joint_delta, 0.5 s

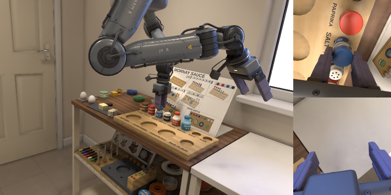R joints -31 4 0 138 2 -69 -4, 373 -262 294, 61 -4 -79, 5 -100 9, 94. L joints 35 47 -96 114 -53 -51 87, 194 189 92, 0 0 -100, 81 59 0, 36. Torso joints 647. Base. Camera -137 -888 453, 22 94 -27, 98 -20 9

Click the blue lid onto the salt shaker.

R499496504500494501500500 L499488476462555510460488
